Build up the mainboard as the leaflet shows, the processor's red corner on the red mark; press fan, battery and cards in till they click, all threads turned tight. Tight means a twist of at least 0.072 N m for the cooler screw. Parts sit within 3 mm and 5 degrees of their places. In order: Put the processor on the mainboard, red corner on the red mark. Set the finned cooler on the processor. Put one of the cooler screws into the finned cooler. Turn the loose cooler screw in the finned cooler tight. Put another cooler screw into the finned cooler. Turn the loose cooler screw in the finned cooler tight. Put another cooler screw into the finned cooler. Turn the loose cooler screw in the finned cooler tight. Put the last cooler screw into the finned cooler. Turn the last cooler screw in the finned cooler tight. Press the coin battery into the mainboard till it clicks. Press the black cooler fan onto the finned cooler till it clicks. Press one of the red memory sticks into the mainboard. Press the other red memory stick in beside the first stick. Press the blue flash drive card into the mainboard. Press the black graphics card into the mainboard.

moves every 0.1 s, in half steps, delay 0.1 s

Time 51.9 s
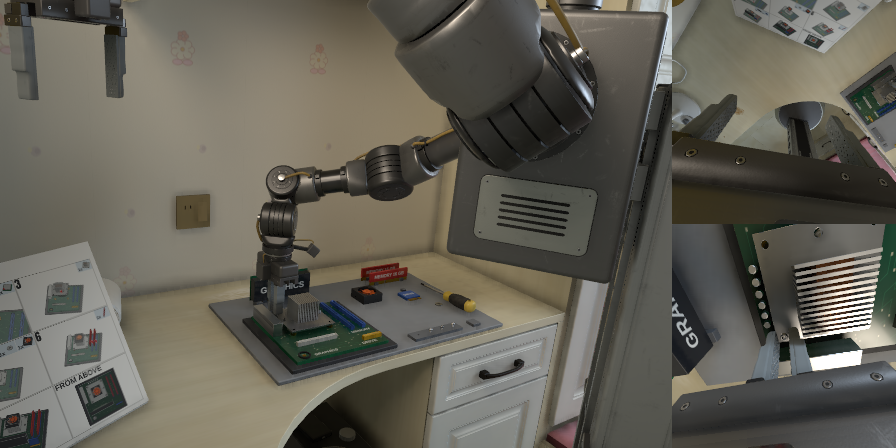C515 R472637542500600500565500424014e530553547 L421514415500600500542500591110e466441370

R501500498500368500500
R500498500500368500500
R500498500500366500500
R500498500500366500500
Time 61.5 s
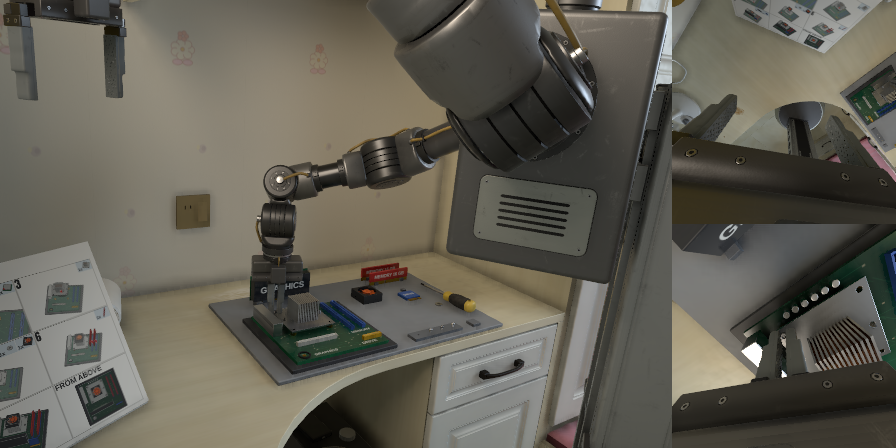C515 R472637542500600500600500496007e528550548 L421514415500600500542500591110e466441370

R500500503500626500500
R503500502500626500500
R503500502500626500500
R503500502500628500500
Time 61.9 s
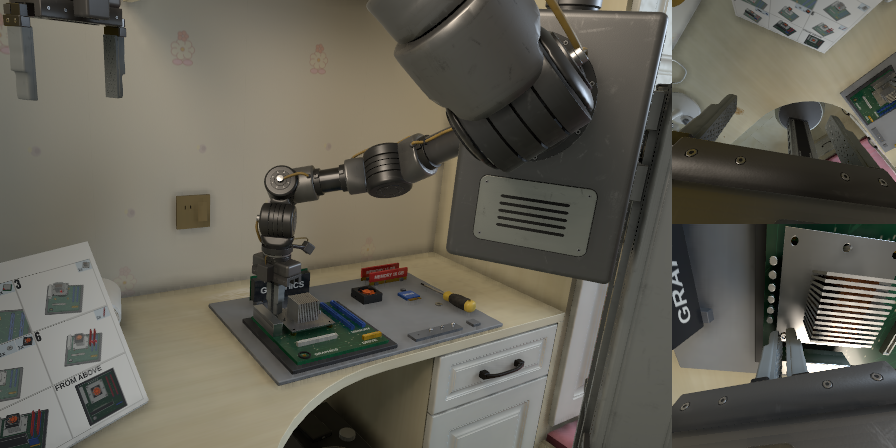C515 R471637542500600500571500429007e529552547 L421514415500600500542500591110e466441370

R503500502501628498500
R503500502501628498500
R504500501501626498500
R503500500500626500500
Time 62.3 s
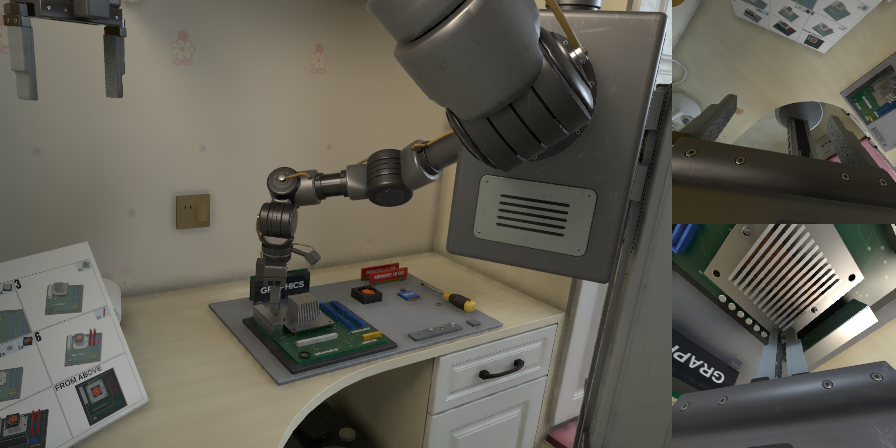C515 R471637542500600500481500402007e531557544 L421514415500600500542500591110e466441370

R503500500500622500500
R502500501500596500500
R502500501500458500500
hold
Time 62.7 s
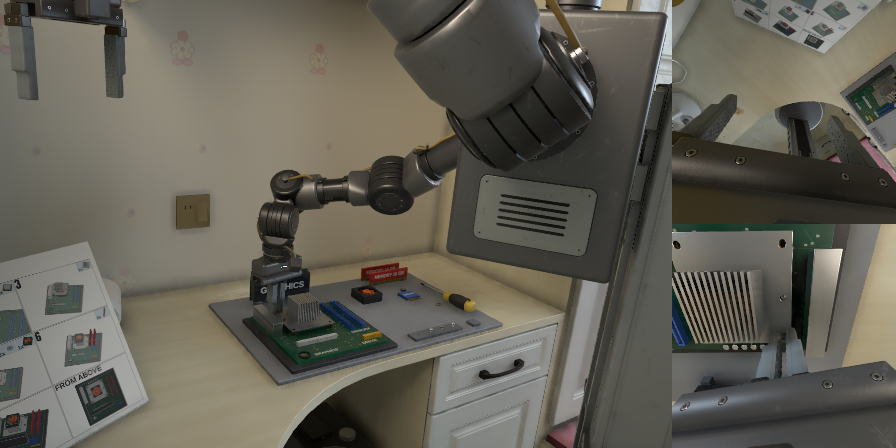C515 R472637542500600500424500435008e532559543 L421514415500600500542500591110e466441370

hold
hold
hold
R502500501500542500500
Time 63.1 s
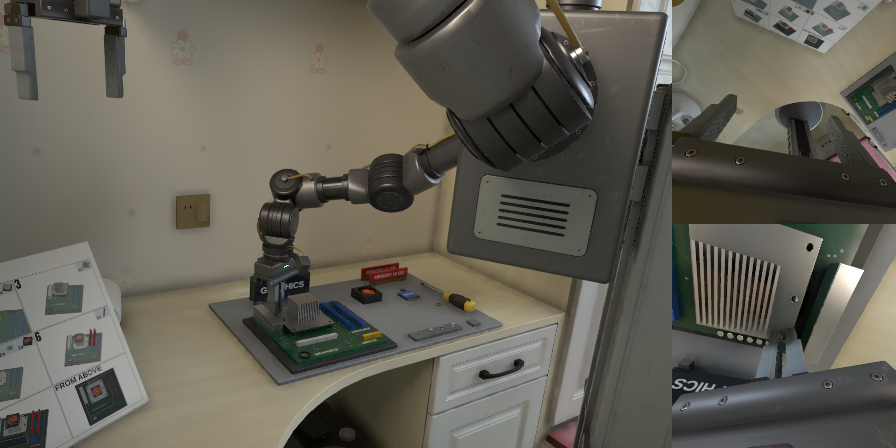C515 R472637542500600500449500414007e531558544 L421514415500600500542500591110e466441370

R500500500500584500500
R500500500500612500500
R500500500500614500500
R500500500500616500500
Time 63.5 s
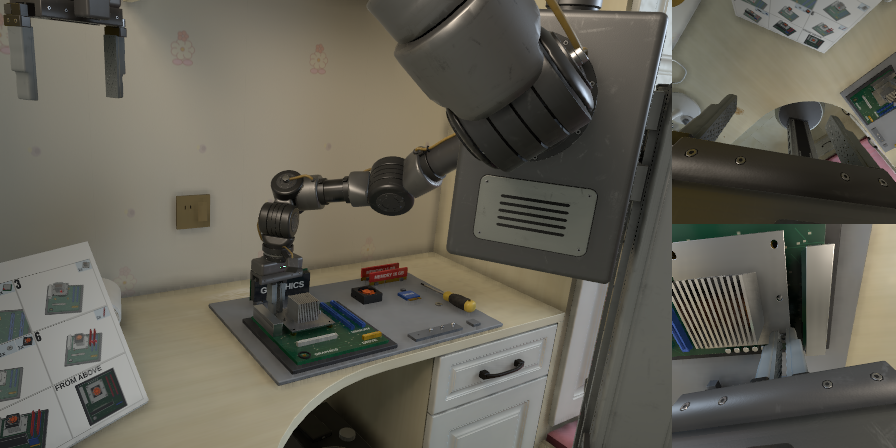C515 R472637542500600500417500444007e532560542 L421514415500600500542500591110e466441370

R502500501500608500500
R500500500502572501500
hold
R501500498500506500500
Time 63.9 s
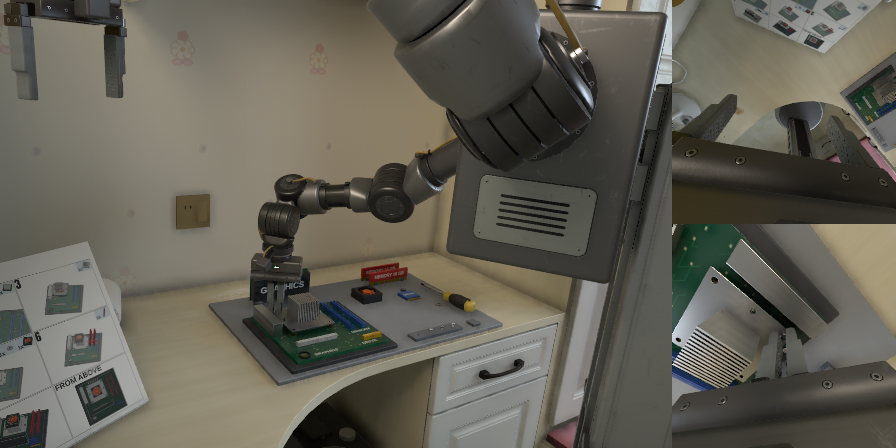C515 R472637542500600500400500508007e533563540 L421514415500600500542500591110e466441370

hold
hold
R501500498500500500510
R501500498500500500506
hold
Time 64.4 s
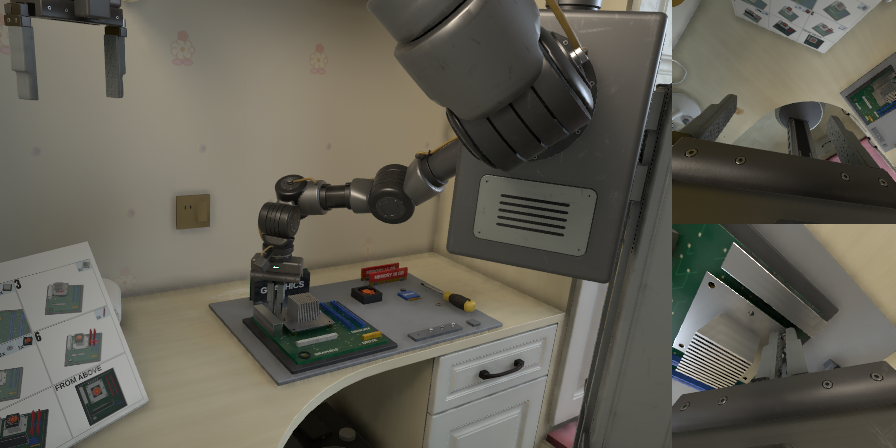C515 R472637542500600500401500511007e533563540 L421514415500600500542500591110e466441370

R500500500
R500498500500484500500
R497492500500452500500e492482514
R500486500500426500500e490466527
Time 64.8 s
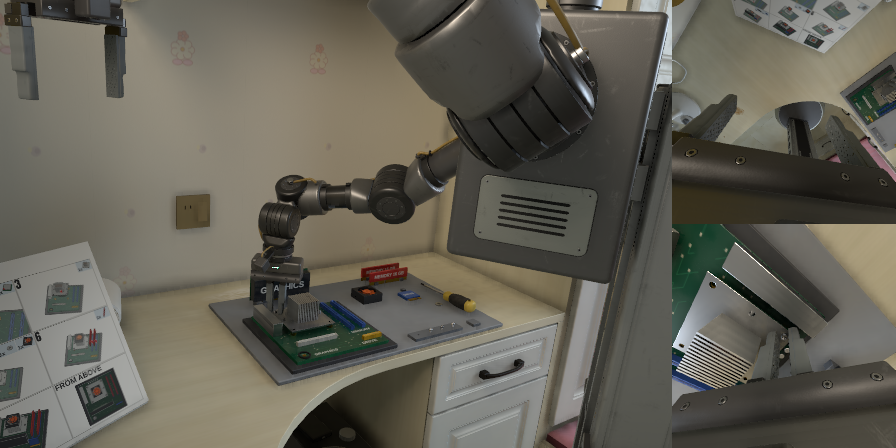C515 R472637542500600500400500508013e533563540 L421514415500600500542500591110e466441370

R502482501500408500500e488454536
R502478501500390500500e487450538
R500474500498378499500e486448535
R500470500498372499500e484436538
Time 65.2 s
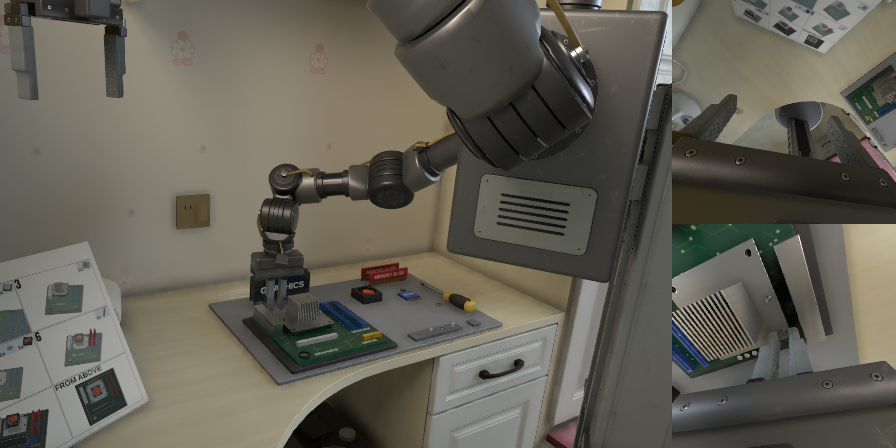C515 R471634542499600500419500442013e530553548 L421514415500600500542500591110e466441370

R500470500500372500500e477420540
R502470501500372500500e475408539
R503476500500370497500e474410525
R504484501500372497500e482434514
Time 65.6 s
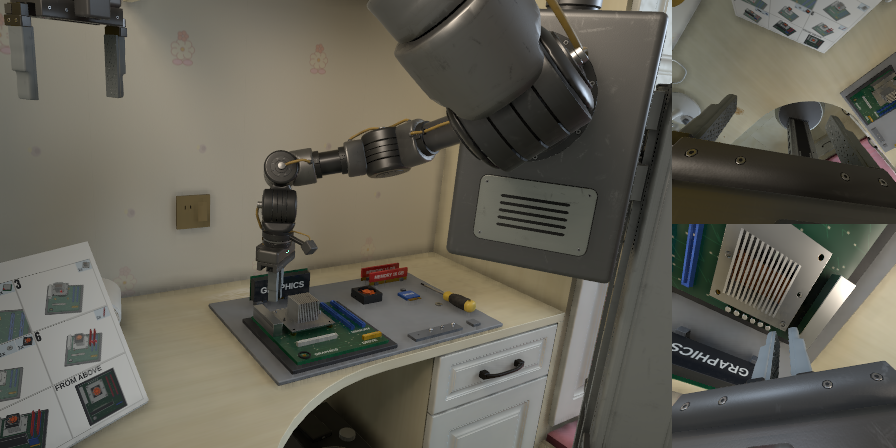C515 R471628542499600500482500402013e527541554 L421514415500600500542500591110e466441370

R513476500498394499509e496452519
R527454500500436500500
R556448502500464500500e539456555
R594468501500464500500e564464568
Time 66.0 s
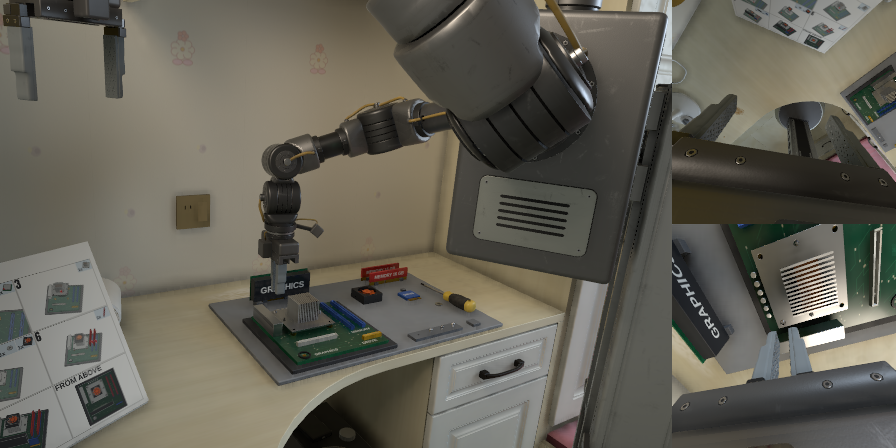C515 R473623542500600500549500413018e526530558 L421514415500600500542500591110e466442370

R628498499498452499500e581480571
R640520498498442499500
R641528499500434500500
R637532498500430500500
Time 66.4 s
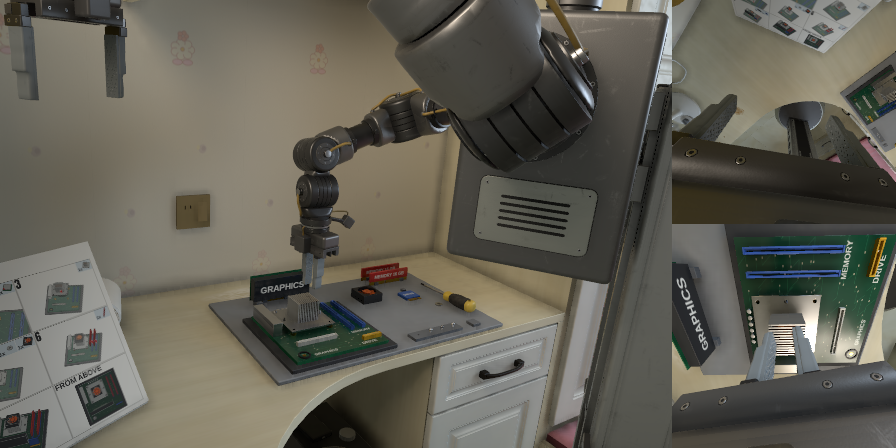C515 R495620542500600500573500432022e541525572 L422514415500600500542500591110e466442370

R637532498498430499500
R637532498498430499500
R638532499500430500500
R638532499500430500500
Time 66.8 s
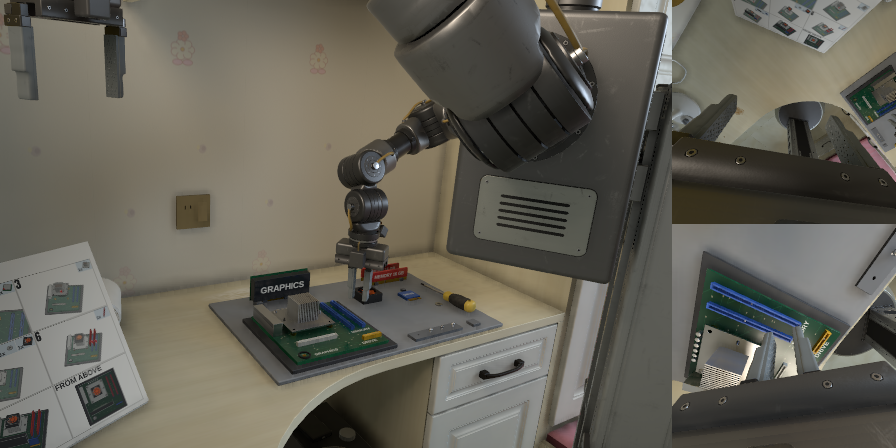C515 R522626542500600500596500473022e559528580 L421514415500600500542500591110e466441370

R636530500500434500500
R631530499498442499500
R618528499500452500500
R591520499500466500500
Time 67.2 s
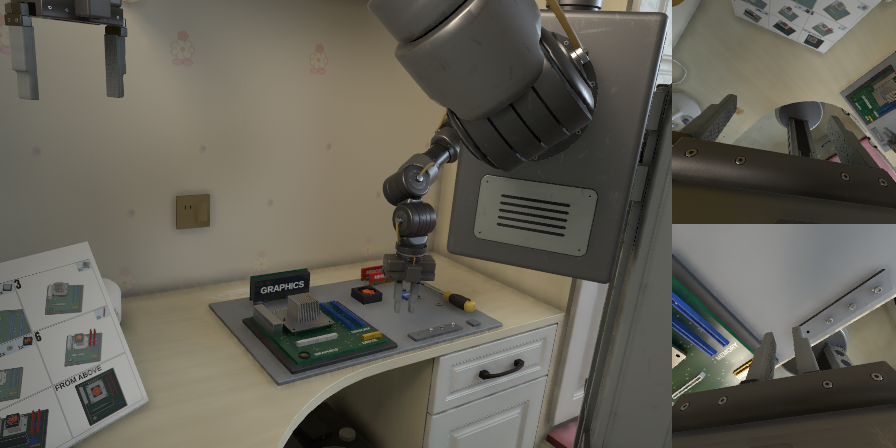C515 R549633542500600500599500517022e580530585 L422514415500600500542500591110e466441370

R561512499500480500500
R528506499
R507502500500498500500
hold
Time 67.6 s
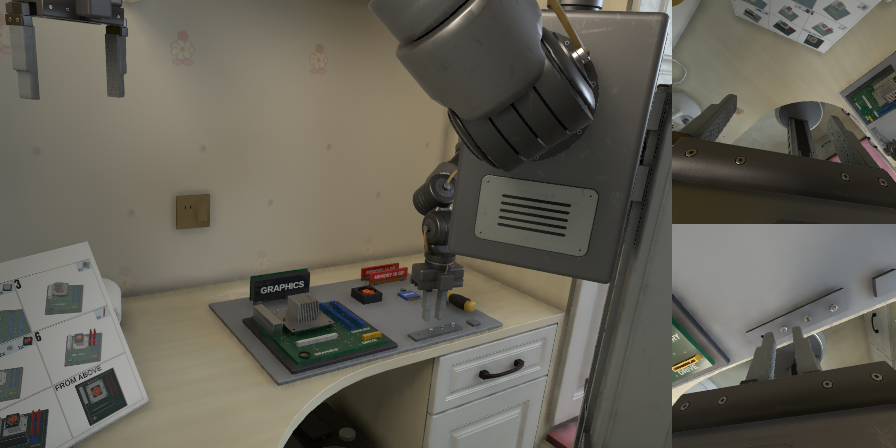C515 R562636542500600500594500533022e592530585 L422514415500600500542500591110e466441370

hold
hold
hold
R500518497
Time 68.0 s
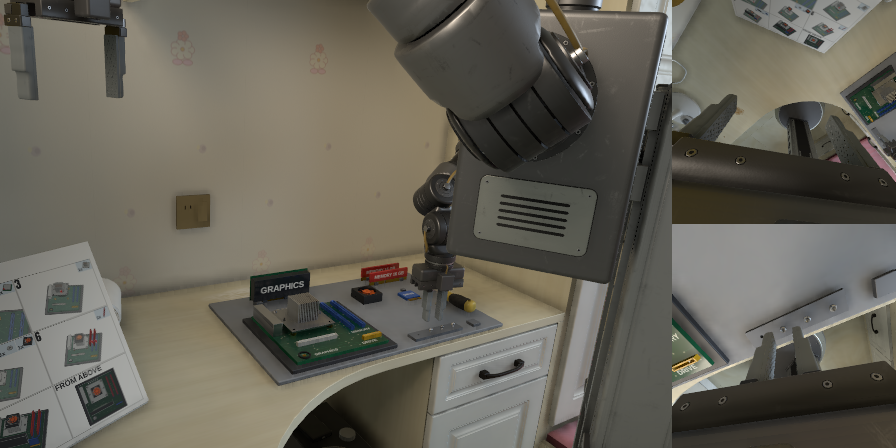C515 R562636542500600500594500533022e592530585 L422514415500600500542500591110e466441370

R498532496
R498536496
R500526497
R501514498
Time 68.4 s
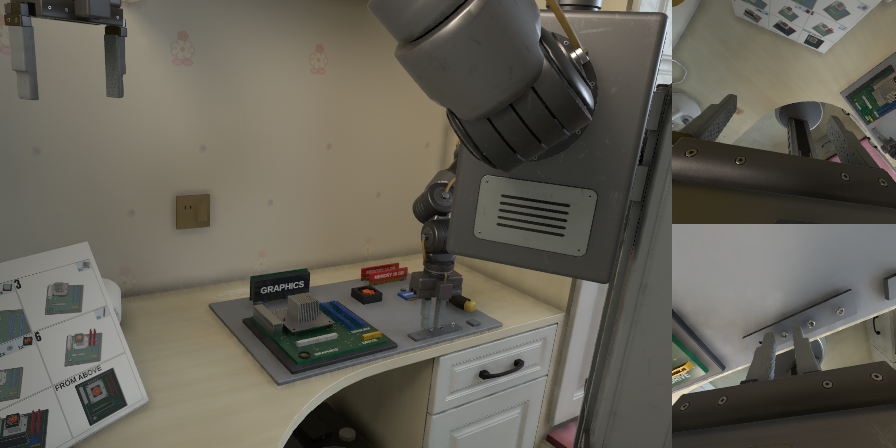C515 R562641542500600500594500533022e591533584 L421514415500600500542500591110e466441370

hold
hold
R498498499500500500485
hold
hold
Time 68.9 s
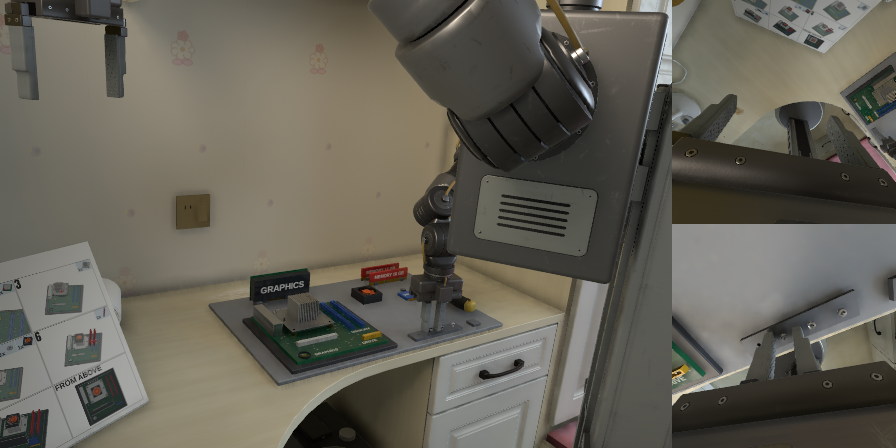C515 R562642541500600500594500533021e590534584 L422514415500600500542500591110e466441370

R500500500
R500500500500500500497
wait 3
R500486500
R496470499500496500500
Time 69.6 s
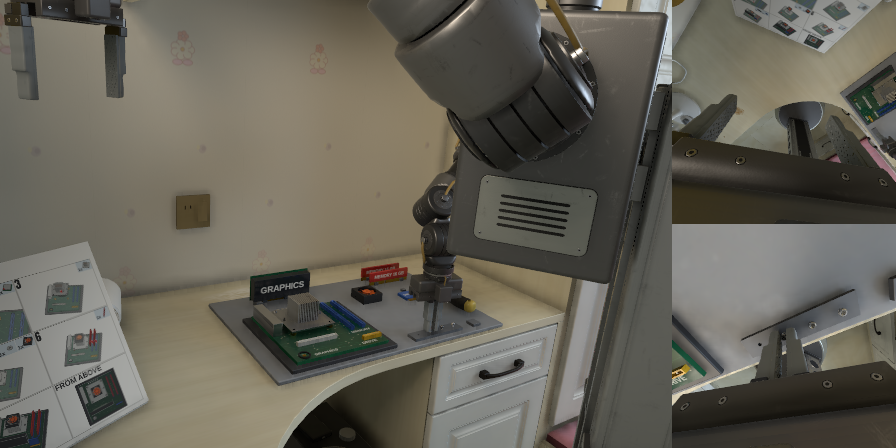C515 R562642541500600500594500533008e590534584 L421514415500600500542500591110e466441370

R477462498500472500500e475478506
R454464495500446500500
R438474493500422500500
R432482491500408500500
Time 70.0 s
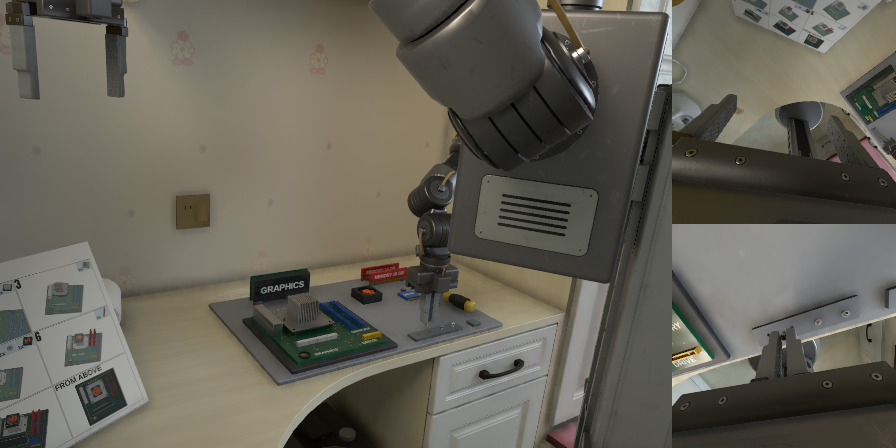C515 R556635541500600500584500554008e583531585 L422514415500600500542500591110e466441370

R434488491498400499500
R439490494501400498500
R444492495500402500500e437490490
R445492493500400500500
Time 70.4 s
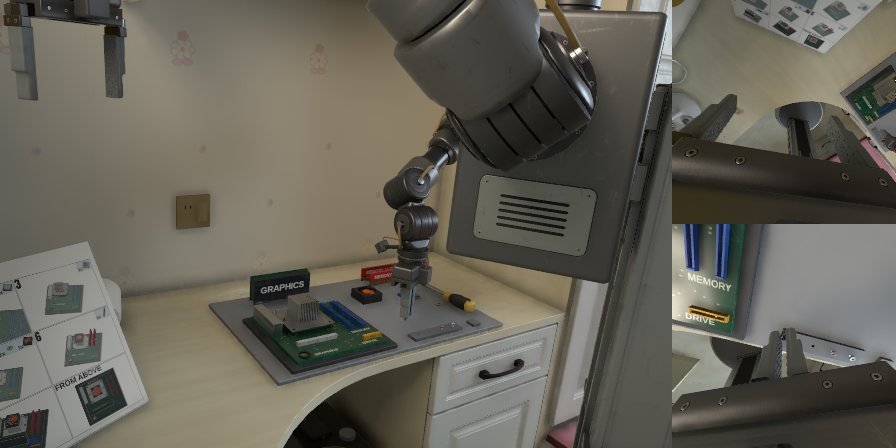C515 R545633539500600500541500591008e574531583 L421514415500600500542500591110e466441370

R446492495500402500500
R448492493500400500500
R446492495500400500500
R448494493500400500500
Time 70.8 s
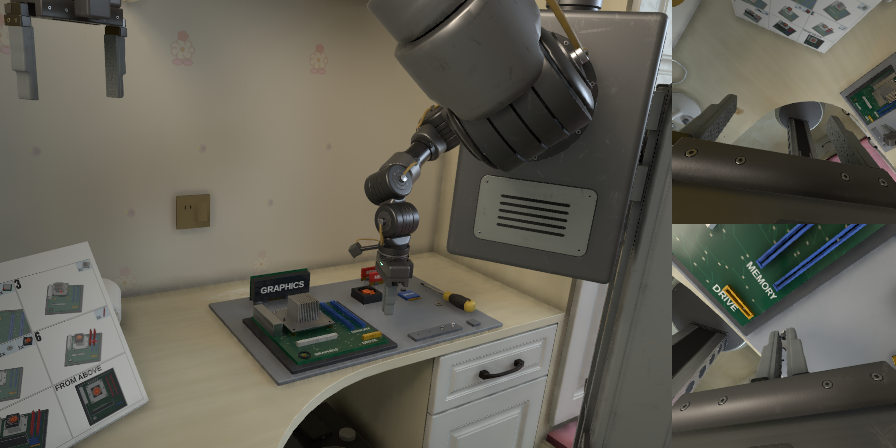C515 R533631538500600500466500594008e561528581 L421514415500600500542500591110e466441370

R446494495500402500500e449486484
R446494495500400500500e448482483
R442492494500400500500e448478483
R442492494500400500500
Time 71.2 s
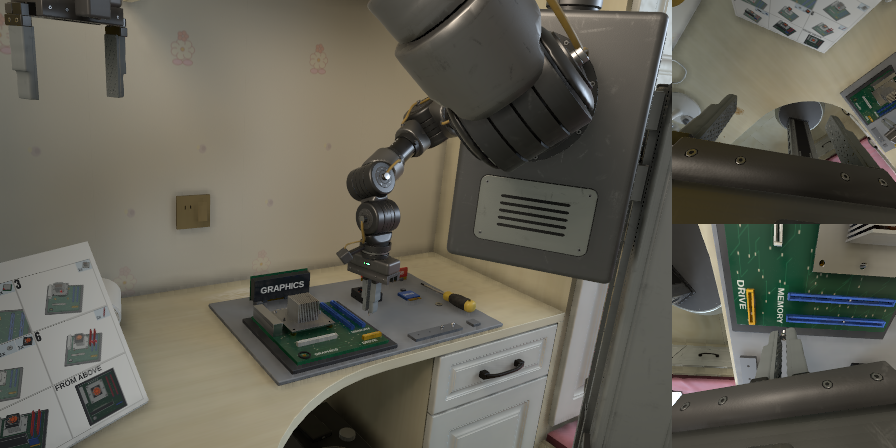C515 R524630537500600500420500560008e553526578 L422514415500600500542500591110e466441370

R438492493498400499500
R434494491498402499500
R434502491500412500500
R440512493500432500500
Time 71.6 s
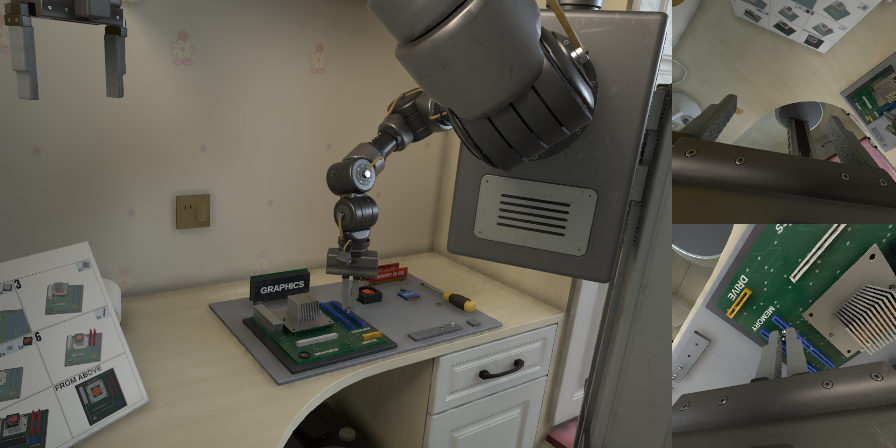C515 R511629536501600500400501497008e543523573 L422514415500600500542500591110e466441370

R462518497500460500500
R484516498
R500510500
hold
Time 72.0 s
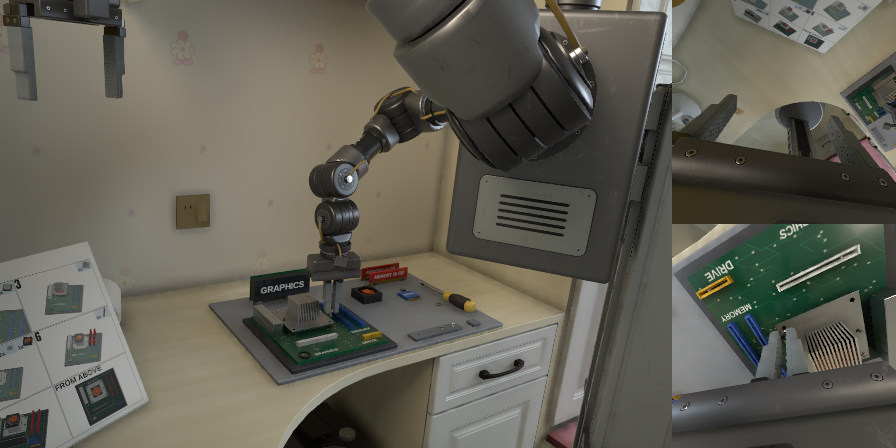C515 R503632534501600500406501465008e536524569 L421514415500600500542500591110e466441370

hold
hold
hold
R500502500
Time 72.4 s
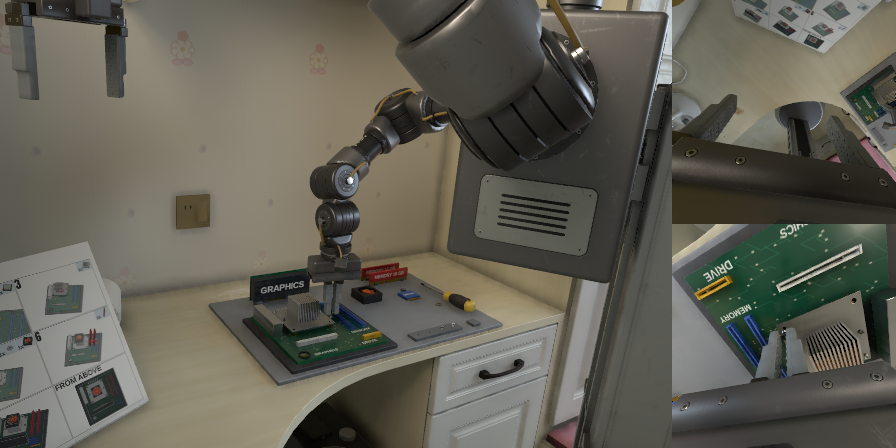C515 R503632535500600500406500465008e536524569 L421514415500600500542500591110e466441370

R500506500
R500508500
R500508500
R500510500
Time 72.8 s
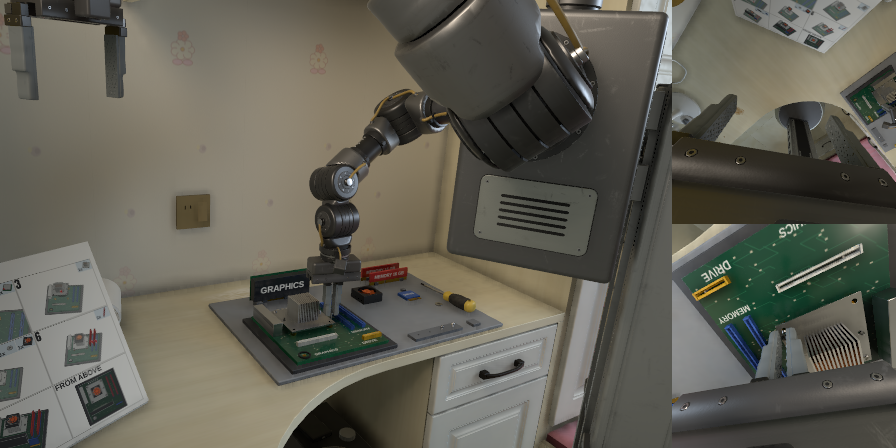C515 R503633535500600500406500466008e536525569 L422514415500600500542500591110e466441370

R500510500500498500500
R500510500
R500510500
R500512500
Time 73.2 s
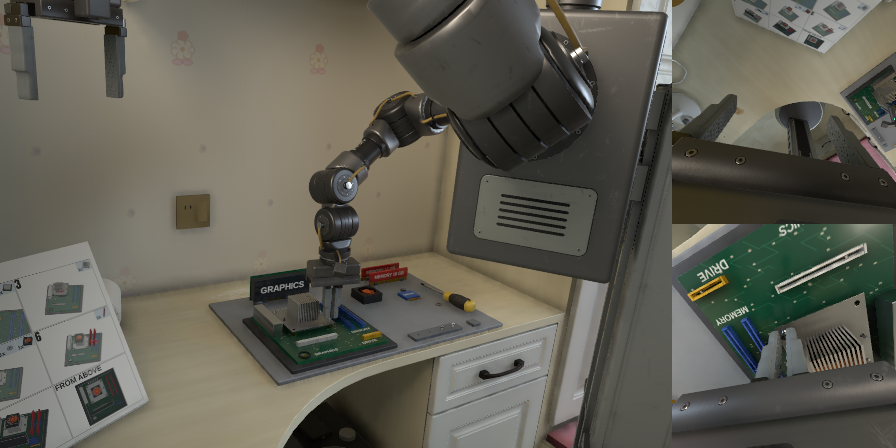C515 R503635535500600500406501465008e536526568 L421514415500600500542500591110e466441370

R500512500
R500508500
hold
R500500500
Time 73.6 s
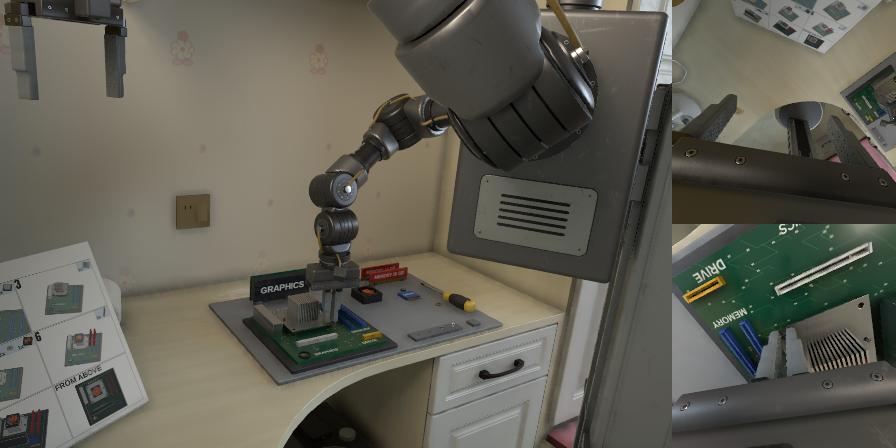C515 R503637535500600500406501465008e536527568 L422514415500600500542500591110e466441370

hold
hold
hold
hold
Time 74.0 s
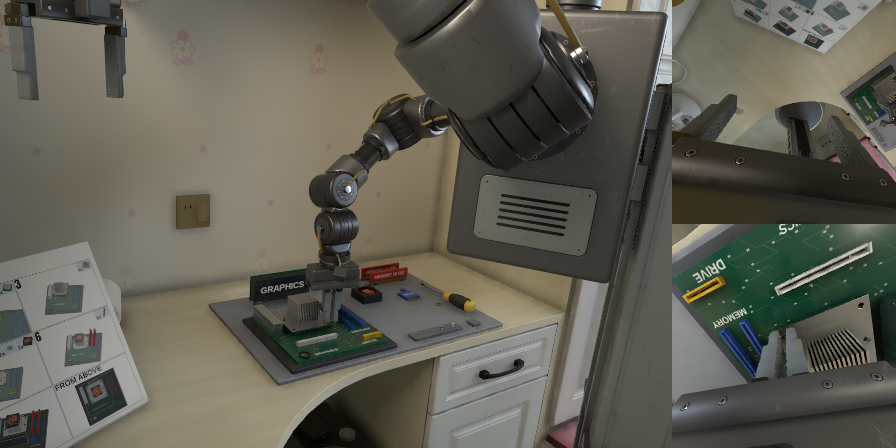C515 R503637535500600500406500465008e536527568 L421514415500600500542500591110e466441370

hold
R500500500500548500500
R500500500500596500500
R500500500500624500500
R500500500500628500500
